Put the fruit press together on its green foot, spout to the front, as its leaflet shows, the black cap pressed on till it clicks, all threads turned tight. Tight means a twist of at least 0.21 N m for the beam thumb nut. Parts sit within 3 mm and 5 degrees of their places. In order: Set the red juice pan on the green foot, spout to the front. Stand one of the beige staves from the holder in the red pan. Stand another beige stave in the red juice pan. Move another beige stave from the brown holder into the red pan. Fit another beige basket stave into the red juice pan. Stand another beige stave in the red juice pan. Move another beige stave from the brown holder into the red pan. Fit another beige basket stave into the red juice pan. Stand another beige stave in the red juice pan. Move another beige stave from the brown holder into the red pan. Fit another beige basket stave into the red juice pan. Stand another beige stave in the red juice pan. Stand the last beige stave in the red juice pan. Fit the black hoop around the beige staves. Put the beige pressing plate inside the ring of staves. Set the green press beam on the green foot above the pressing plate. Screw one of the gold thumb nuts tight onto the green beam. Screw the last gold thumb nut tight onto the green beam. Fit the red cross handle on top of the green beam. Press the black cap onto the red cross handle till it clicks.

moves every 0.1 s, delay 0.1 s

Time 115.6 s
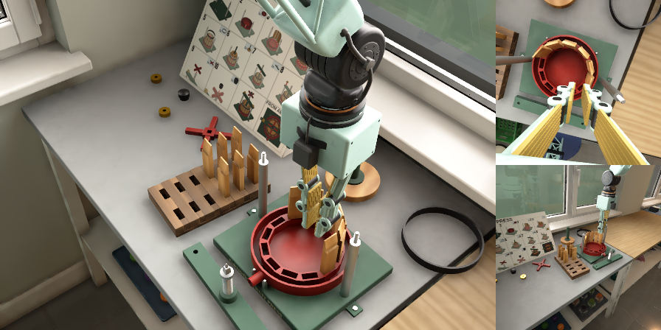C545 R528683401500600500572500431015e465510353

R446500534500463501500
R450502542500461501500
R456502549500461501500
R465502555500462502500
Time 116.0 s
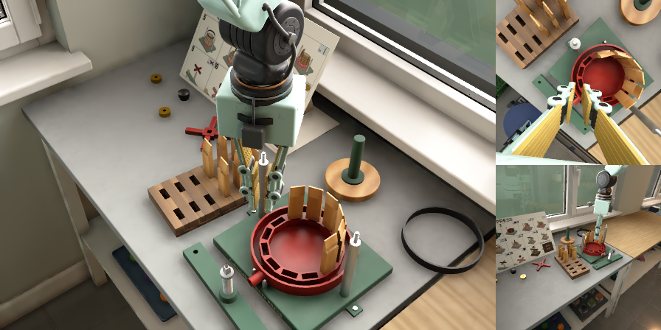C545 R502683416501600500598499483015e451507361

R471502558500464502500
R479504555501468502500
R484507549502473502500
R490512535502481502500
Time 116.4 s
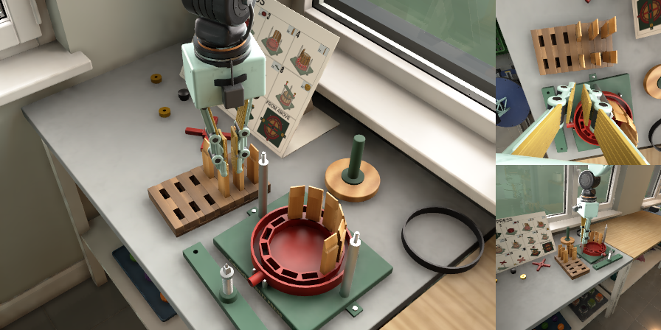C545 R489684439501600498594500535015e443512375

R494514522502488501500
R498511510
R500505503502499500500
R501501500502500500500
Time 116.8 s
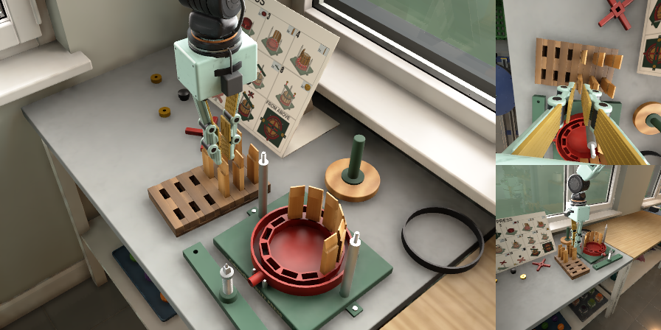C545 R485689450500600498584501554015e442518383

hold
R500501500
R500511500
R500524500
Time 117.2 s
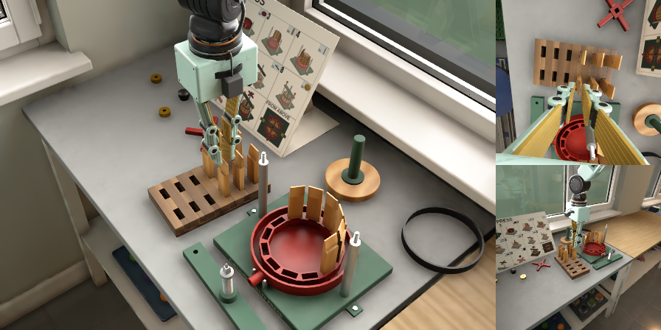C545 R486689450500600500584500554015e443518382

R501531501
R500528500
R500518500
R500509500500500500485
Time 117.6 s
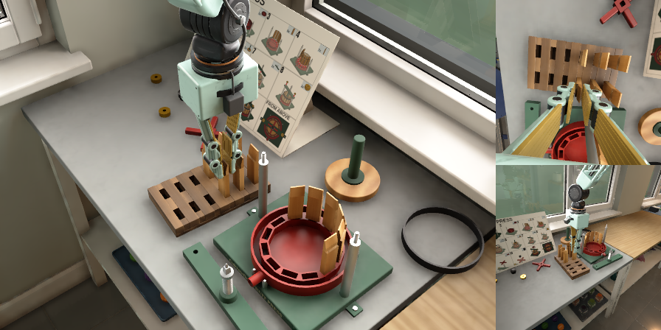C545 R486699450500600500584500554015e446524387

hold
hold
hold
R500499500
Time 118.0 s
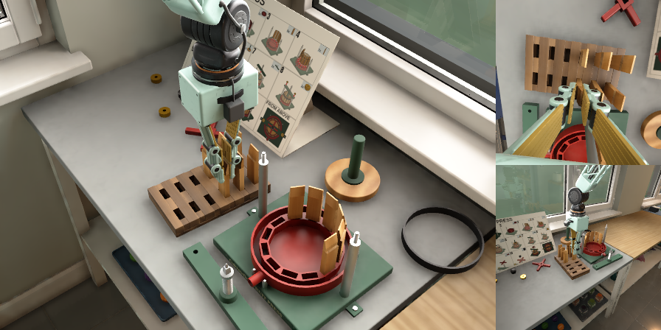C545 R486703450500600499584501554010e447525388

R500490500
R500478500
R500463498500502500500
R501453494500505500500
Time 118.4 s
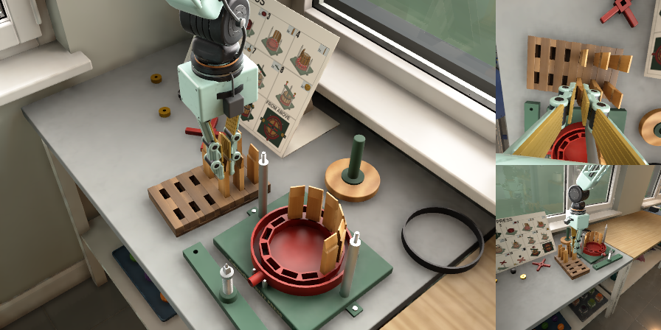C545 R486698450500600500584500554010e445523386

R501454486500511500500
R502462477500519501500
R504474469499527501500
R507483463498534501500
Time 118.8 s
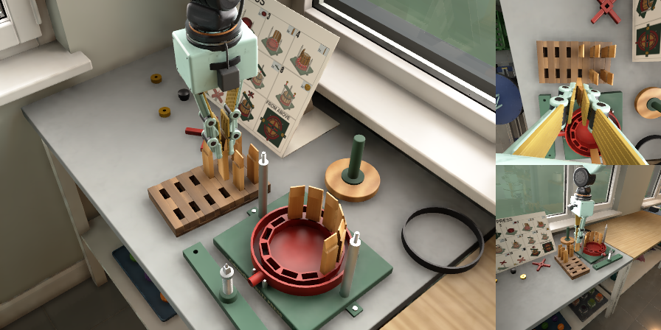C545 R486680444501600501592499539010e440510375

R512488465498538501500
R518489470499538501500
R525490478499538501500
R531490485498538500500
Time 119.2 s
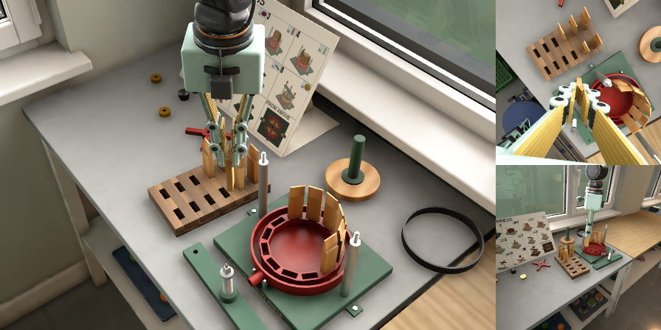C545 R491673430500600501599500486010e442503364

R535492493498536500500
R536496498499533499500
R532509500499527499500
R524523501500521499500
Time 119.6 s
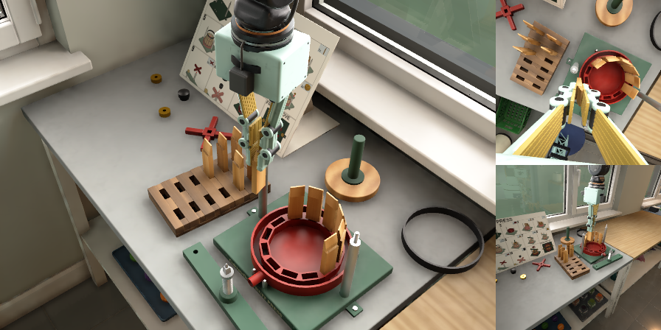C545 R506669426499600500577501437010e449505361

R515538501500513498500
R507547500500506498500
R503543501
R500531500
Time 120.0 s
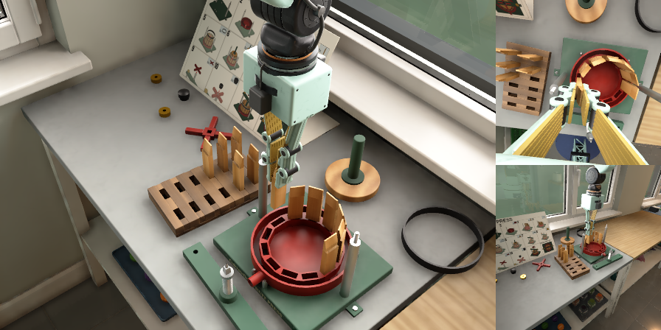C545 R513684426499600499561500421010e458515367

R498515500
R499506500
hold
hold
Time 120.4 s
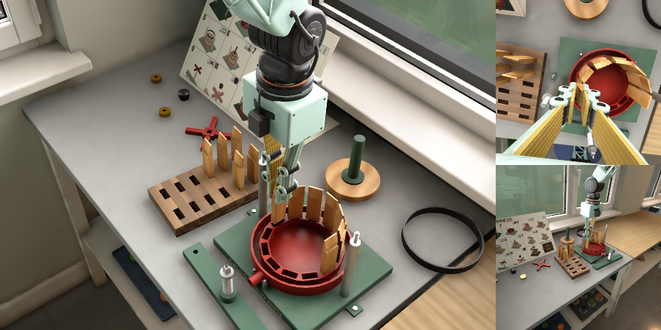C545 R513692426500600500561500421010e460519370

R500507500
R500514500
R500518500
R500515500500499500500
